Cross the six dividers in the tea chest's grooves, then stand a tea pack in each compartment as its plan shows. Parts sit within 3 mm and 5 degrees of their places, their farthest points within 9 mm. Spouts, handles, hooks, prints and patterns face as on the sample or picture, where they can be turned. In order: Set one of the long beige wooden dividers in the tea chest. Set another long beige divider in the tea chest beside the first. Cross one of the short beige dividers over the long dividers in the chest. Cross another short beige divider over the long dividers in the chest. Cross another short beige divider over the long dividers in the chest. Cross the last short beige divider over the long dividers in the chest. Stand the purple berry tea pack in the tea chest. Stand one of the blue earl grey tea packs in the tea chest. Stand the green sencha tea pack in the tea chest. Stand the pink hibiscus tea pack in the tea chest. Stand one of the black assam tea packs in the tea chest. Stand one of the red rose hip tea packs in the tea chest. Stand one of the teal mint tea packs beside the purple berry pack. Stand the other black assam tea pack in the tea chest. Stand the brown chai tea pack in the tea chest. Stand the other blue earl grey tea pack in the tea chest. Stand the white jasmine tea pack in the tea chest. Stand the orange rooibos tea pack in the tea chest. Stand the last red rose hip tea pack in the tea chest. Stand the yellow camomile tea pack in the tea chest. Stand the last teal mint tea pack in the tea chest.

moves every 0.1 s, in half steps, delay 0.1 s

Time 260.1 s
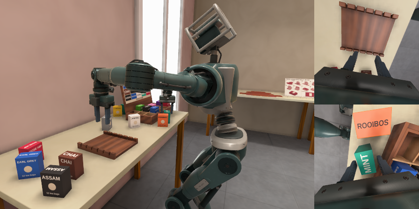C513 R517586554499600499400499497060e565516610 L438568440500600501587500451051e486510383

hold
R500500500500500500482
hold
hold
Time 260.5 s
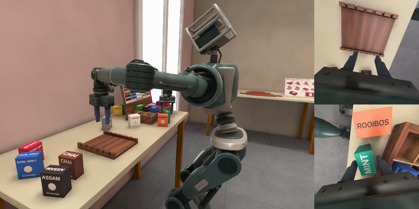C513 R517587554499600499400499497048e565516610 L438568440500600501587500451051e486510383

hold
R500496500500502500500
R500480500500506500500
R500462500500512500500
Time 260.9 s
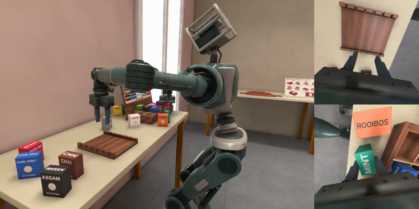C513 R517585554499600499400499499043e565515610 L438568440500600501587500451051e486510383

R500458500500522500500
R499460502500532500500e505476498
R498462506500538500500
R497464507500538500500
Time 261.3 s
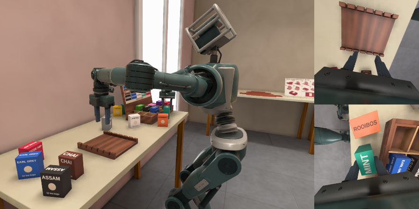C513 R517576554499600499402499520043e567510610 L438568440500600501587500451051e486510383

R496464509500538500500
R496466509500536500500
R498478506500522500500
hold
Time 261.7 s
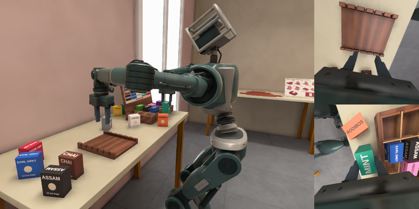C513 R517569556499600499410499543043e569508611 L438568440500600501587500451051e486510383

hold
R499500502500500500500
R499498502500504500500
R497486507500516500500
R495474513500530500500
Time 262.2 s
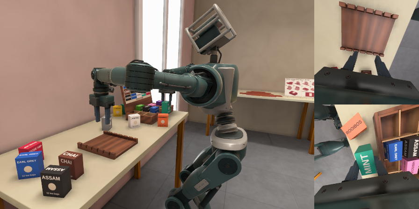C513 R517569556499600499411499545043e570507611 L438568440500600501587500451051e486510383

R495470519500536500500
R493470523500538500500
R493472525500538500500e516486502
R492476527501538498500e513486501
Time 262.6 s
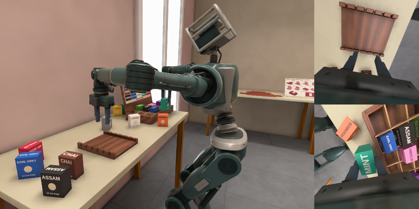C513 R515562560499600500426499568043e573505611 L438568440500600501587500451051e486510383

R491478529501538498500e511488500
R490480532500538500500
R490486532500536500500
R489488534500538500500
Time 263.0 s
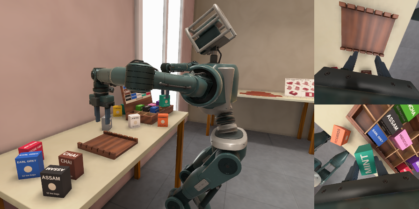C513 R514558567499600500448500586043e575504611 L438568440500600501587500451051e486510383

R489488534500538500500
R489490534500538500500
R488494536500538500500
R488496536500538500500
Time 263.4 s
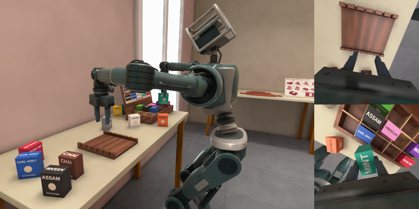C513 R511556574499600500475500597043e578504612 L438568440500600501587500451051e486510383

R488498536500538500500
R489498534500536500500
R488498536500538500500
R488500536502538501500e504494500
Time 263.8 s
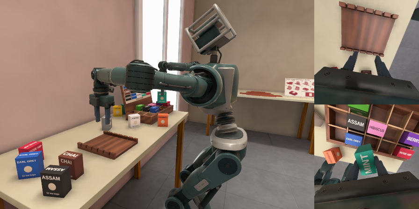C513 R509555582499600499503501600043e579504612 L438568440500600501587500451051e486510383

R488500536502538501500
R488500536500538500500
R488500536500538500500
R488500536500538500500
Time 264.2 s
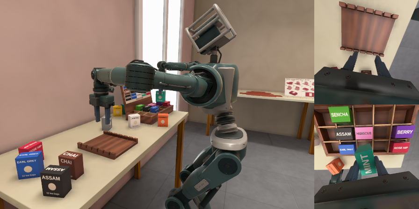C513 R507555590499600500531500595043e579504612 L438568440500600501587500451051e486510383

R488500536500536500500
R488500536500536500500
R488500536500538500500
R488500536500538500500
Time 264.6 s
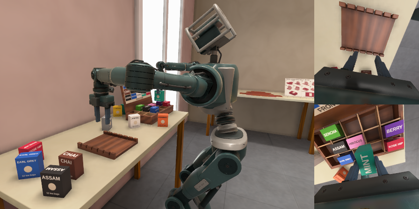C513 R504555598499600500556501583043e579504612 L438568440500600501587500451051e486510383

R488500536500538500500
R488500536500538500500
R488500536500538500500
R489500534500538500500e493494497
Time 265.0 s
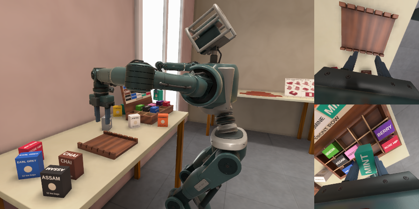C513 R502555606499600500577501563043e577505612 L438568440500600501587500451051e486510383

R488500536500538500500e491494496
R488498536499538502500e493496497
R488500536500536500500
R488500536502538501500
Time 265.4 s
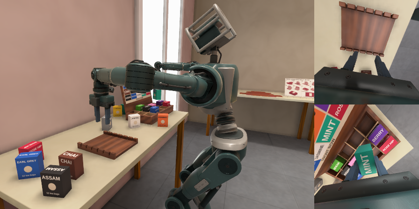C513 R499555614499600499592502539043e575504611 L438568440500600501587500451051e486511383

R488502536502538501500
R488500536500538500500
R488500536500536500500
R488502536500538500500
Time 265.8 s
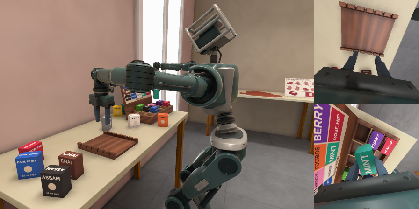C513 R497555622499600500599501512043e572504611 L438568440500600501587500451051e486511383

R488504536500538500500
R490504537500538500500
R488502536500538500500
R489504534500536500500
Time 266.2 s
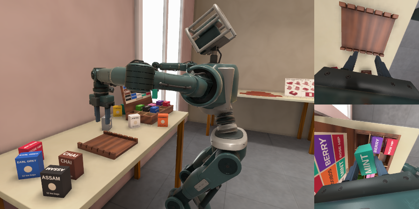C513 R495556630499600500599501483043e567505609 L438568440500600501587500451051e486511383

R490510532500536500500
R490512531499536502500
R494514521499522502500
R497512507
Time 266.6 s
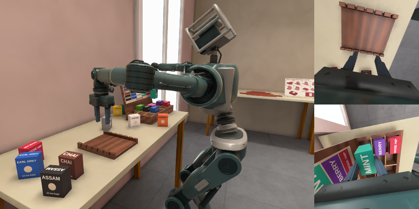C513 R493558636498600500591502458043e563506608 L438568440500600501587500451051e486511383

R500508500
hold
R500502500
hold
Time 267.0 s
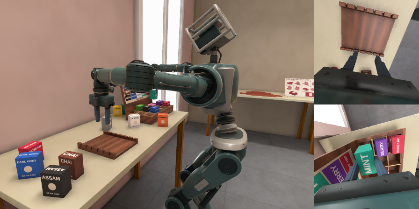C513 R493560637498600500591502458043e564507608 L438568440500600501587500451051e486511383

hold
hold
R501526498501502498500
R501556496503502497500
R501580498 L500500500
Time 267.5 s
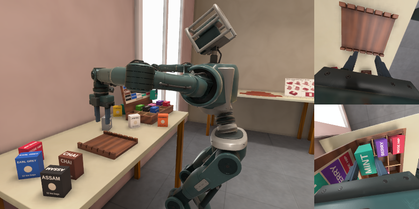C513 R493563636499600500590501457043e563509609 L438568440500600501587500451051e486511383

R500586500
R500574500e497524501
R500554500
R498528499
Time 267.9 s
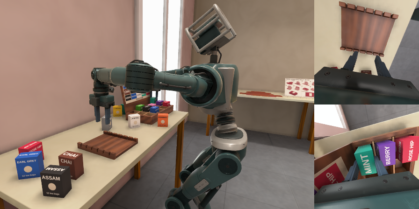C513 R493580636499600501590501457043e563514609 L438568440500600501587500451051e486510383

R500512500
R500502500
hold
hold
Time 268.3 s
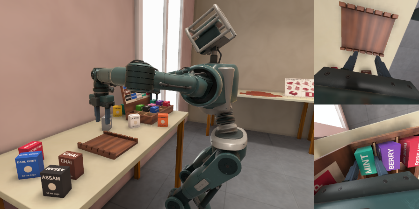C513 R493583636499600501590501457043e562515609 L438568440500600501587500451051e486510383

R500502500
R500502500500500500508
R500502500
hold
hold
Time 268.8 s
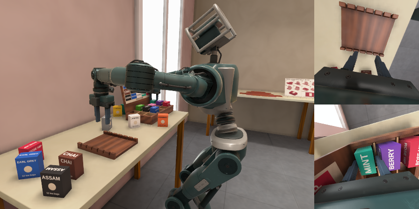C513 R493583636499600501590501457051e562515609 L438568440500600501587500451051e486510383

R500496500 L499498497500498500509
R500470500 L496492481500484500500
R503440499 L493486463500470500500
R520420497 L491488451500462500500
R543416495 L488492448500460500500
